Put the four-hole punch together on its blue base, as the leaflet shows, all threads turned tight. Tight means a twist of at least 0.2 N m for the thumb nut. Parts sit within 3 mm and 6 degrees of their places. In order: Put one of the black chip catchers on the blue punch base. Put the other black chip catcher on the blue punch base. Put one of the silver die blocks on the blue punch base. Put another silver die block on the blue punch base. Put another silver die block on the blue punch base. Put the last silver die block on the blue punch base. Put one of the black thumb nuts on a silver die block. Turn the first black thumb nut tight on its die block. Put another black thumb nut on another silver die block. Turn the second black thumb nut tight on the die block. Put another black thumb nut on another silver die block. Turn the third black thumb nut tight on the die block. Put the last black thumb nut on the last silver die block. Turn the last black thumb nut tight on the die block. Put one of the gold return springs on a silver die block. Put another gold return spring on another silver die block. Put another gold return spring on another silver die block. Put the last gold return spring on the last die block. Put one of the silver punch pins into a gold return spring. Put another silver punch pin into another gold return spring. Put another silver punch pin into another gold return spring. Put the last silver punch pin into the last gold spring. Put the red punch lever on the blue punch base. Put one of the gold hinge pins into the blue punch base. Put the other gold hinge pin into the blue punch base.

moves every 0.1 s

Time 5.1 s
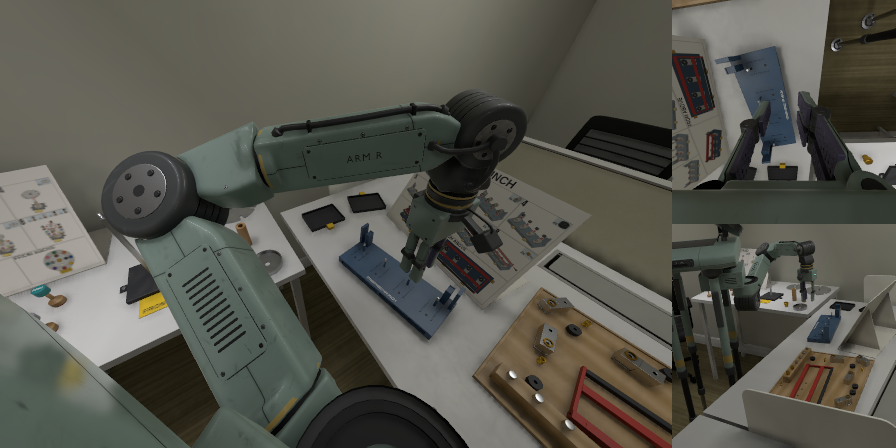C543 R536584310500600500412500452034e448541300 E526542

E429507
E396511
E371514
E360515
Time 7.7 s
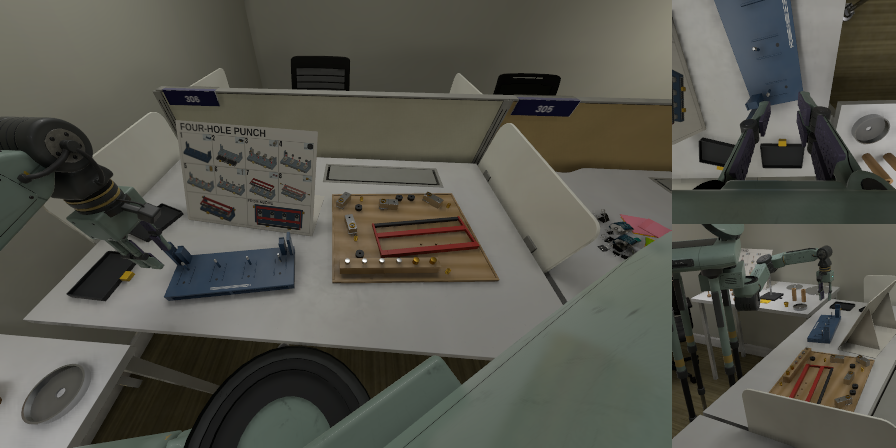C548 R398599316501600500488500401034e401556227 E472548

R448517507e496511510
R447517507e496510513
R448518507500500501500e496510516
R449518507e496510519
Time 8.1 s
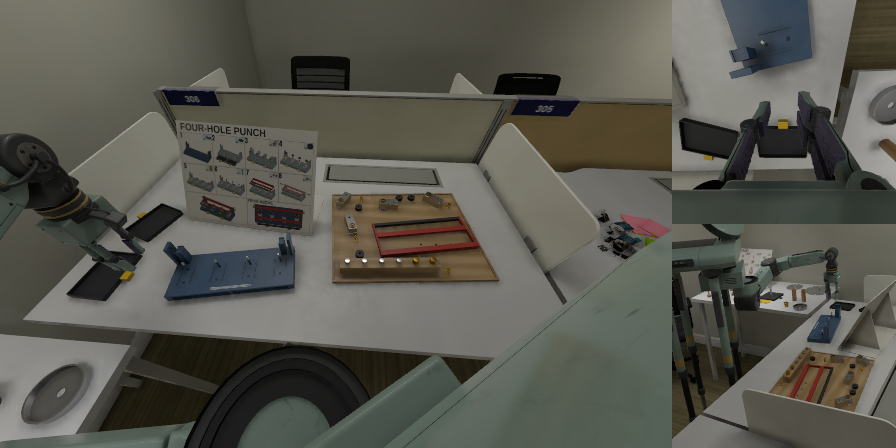C548 R377606319501600500488500401034e399561233 E472548

R454520506e497510517
R462521505e498509514
R476520504
R489516503
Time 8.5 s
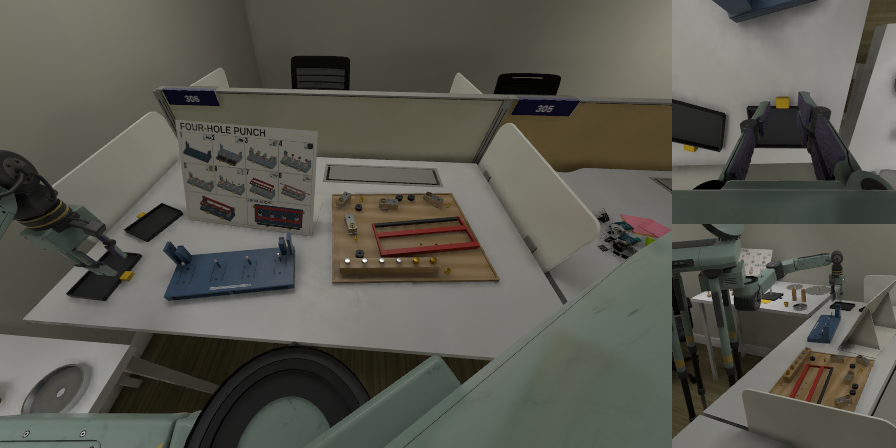C548 R361615321501600500488500401034e398565239 E472548

R497510501
hold
R500500500
hold
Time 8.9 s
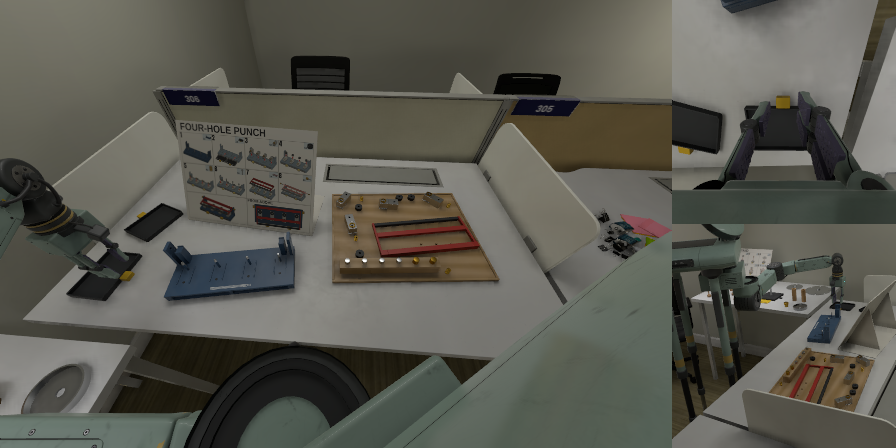C548 R361617321500600500488500401034e398566239 E472548

hold
R502510500
R504521500
R504528500
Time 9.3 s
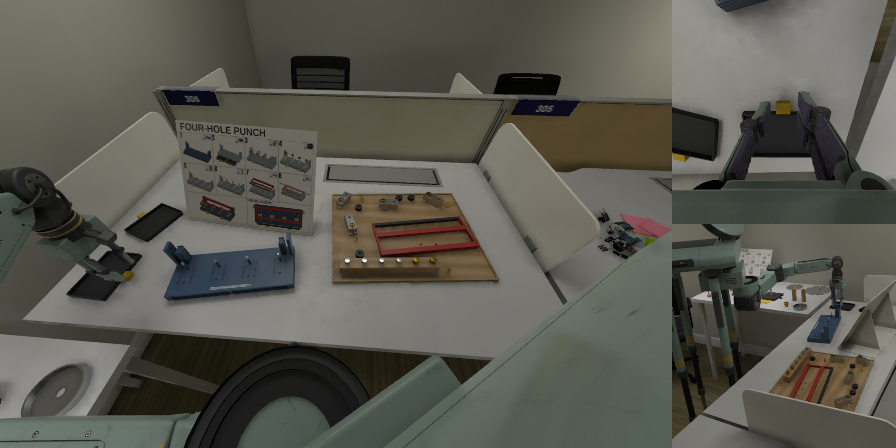C548 R362623321500600500488500401034e397569238 E472548

R502526500
R499519500
R497513501
hold
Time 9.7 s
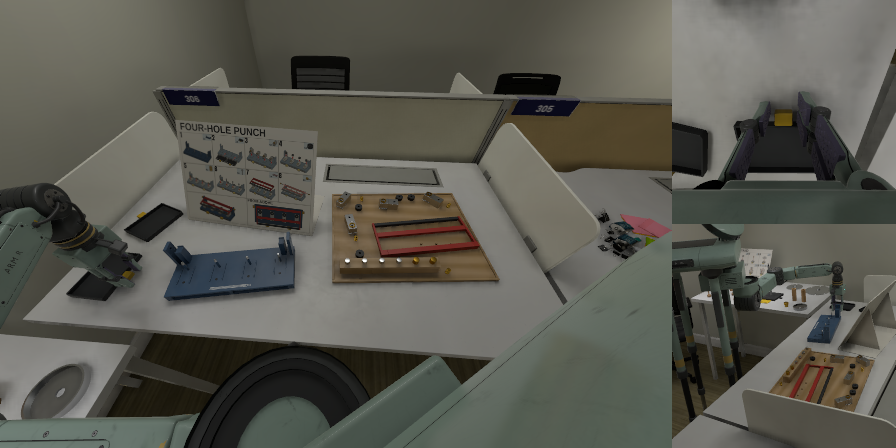C548 R361630321500600500488500401034e397574238 E472548

R499502500
hold
R500500500500501500480
hold
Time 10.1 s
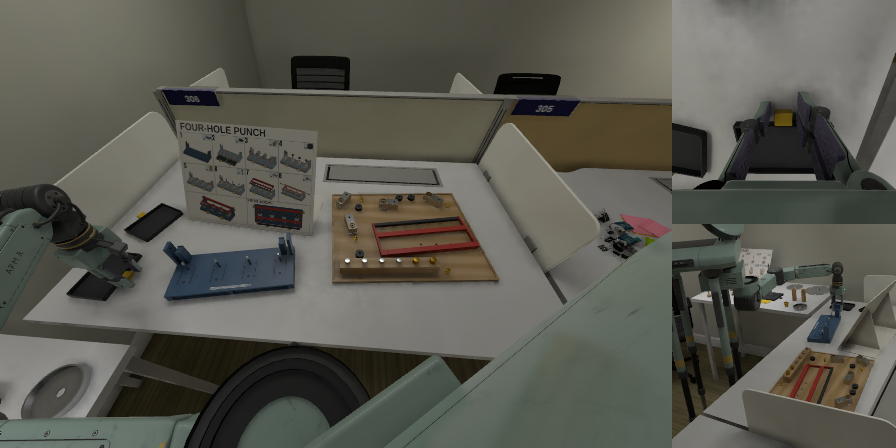C548 R361630321500600500487500401030e397574238 E472548

hold
hold
hold
hold
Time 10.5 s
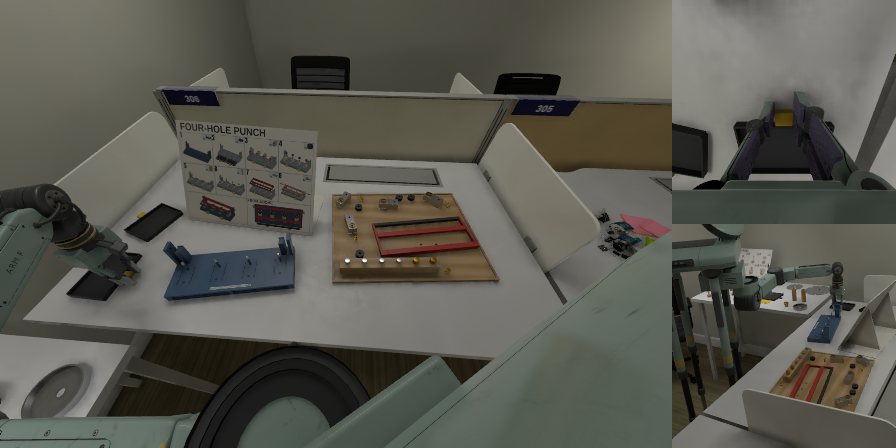C548 R361630321500600500487500401023e397574238 E472548

hold
hold
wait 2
R501487499e501488498
R502472498
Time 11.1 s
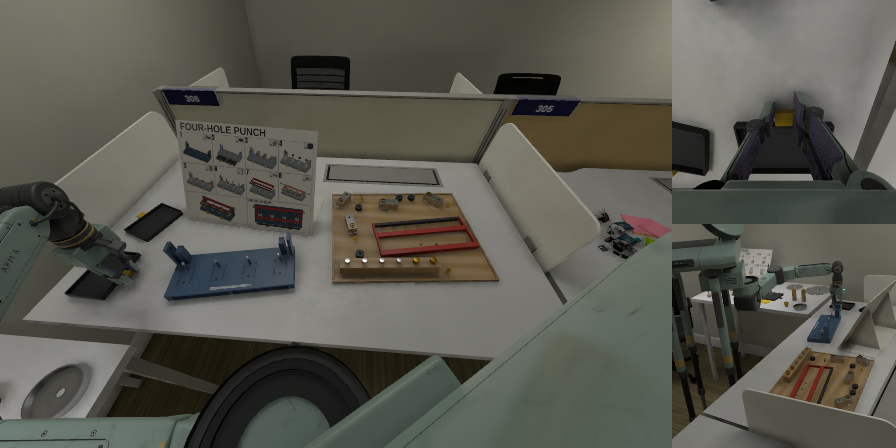C549 R361627321500600500487500401023e397572238 E472548

R507459493
R513456489500501500500
R516463486500506500500
R517472485500511500500
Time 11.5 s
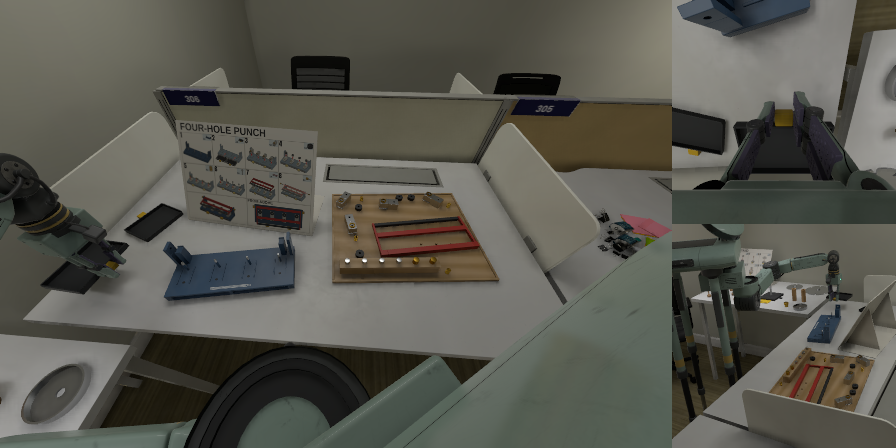C548 R366611316499600500482500402023e398565233 E472548

R518481484500516500500e504489481
R520484483499519500500
R521485481499520499500
R523486480500519499500e506494477
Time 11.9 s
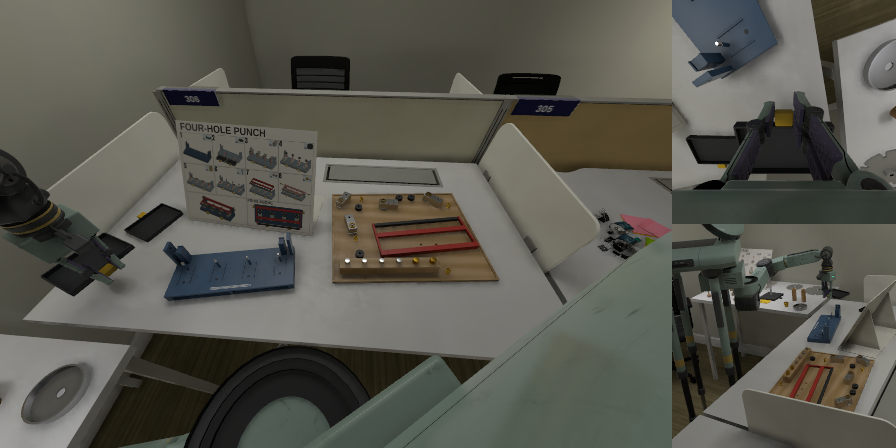C548 R375605309499600500457500410023e400561225 E472548

R524488478500519499500e510485472
R526489477499519500500e511483473
R526491477499520499500e510491475
R526492477500520499500e509498476
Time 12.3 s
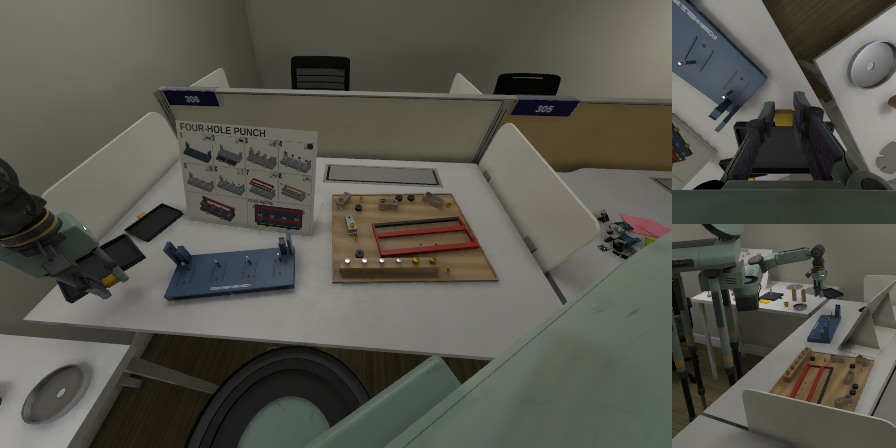C548 R385600299499600500434500425023e404556214 E472548

R525493478500520499500e511495475
R524494479500519500500e514486476
R523495480499519500500e513489479
R522496480499519499500e511497480
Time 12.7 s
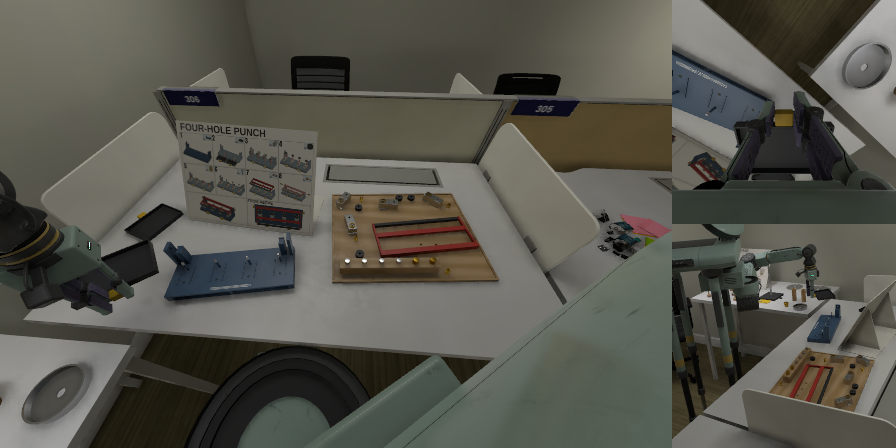C548 R395598291499600500416499446023e409553204 E472548

R520498482500520499500e508506482
R519499483500520499500e508506482
R518500484500519500500e511498483
R518501484500519500500e513494483
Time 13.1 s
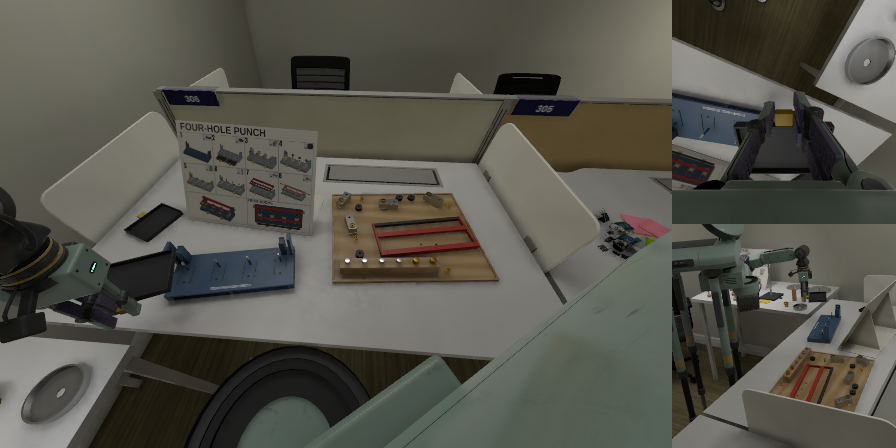C548 R403598283499600500404499471023e413554196 E472548

R516503485500519500500e511499484
R516506485500517499500e509506485
R522515481500511499500e512511480
R527525477
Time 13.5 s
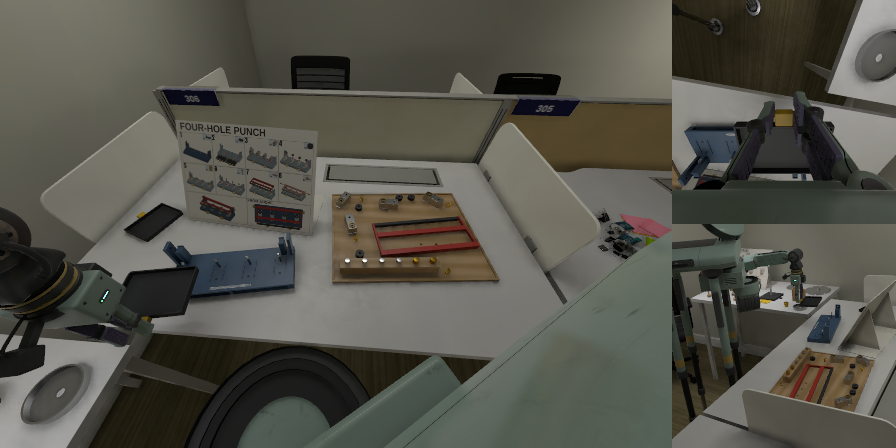C548 R411602276500600500400500491023e417555189 E472548

R523534480
R515538487
R507531494
R503522498
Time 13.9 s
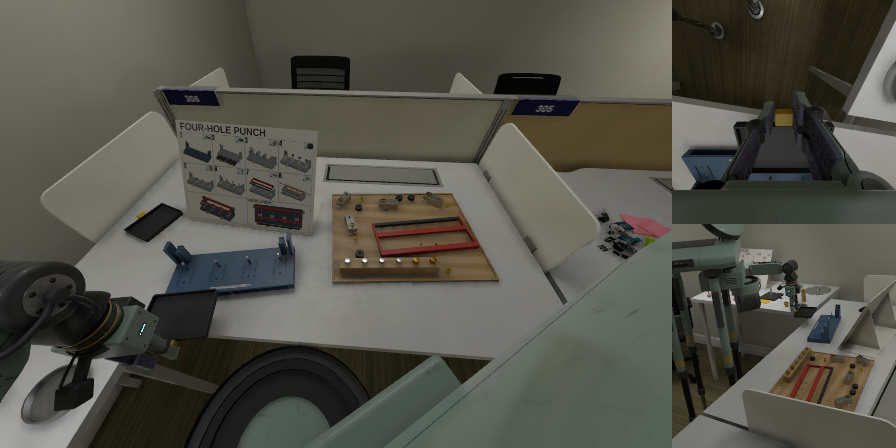C548 R416616271500600500400500491023e421564181 E472548

R500510500
R500504500
hold
hold
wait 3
